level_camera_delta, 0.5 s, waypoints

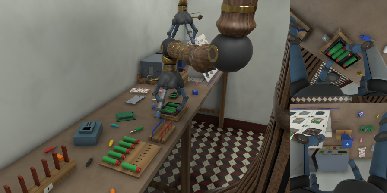R 223 233 1428, 0 100 0, -96 0 -28, 121, tips 0 -70 179, 146 0 158, 0 70 179, -146 0 158. L 97 464 978, -1 100 0, -88 0 47, 69, tips 0 44 179, 145 0 158, 0 -44 179, -144 0 160. Base. Camera 513, -2 39 92, 100 5 0

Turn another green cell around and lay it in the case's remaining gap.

R500500500500500500499t500500500i500500500m500500500r500500500 L485471466500474500501t500499500i501500499m500500500r498500498 B500500500
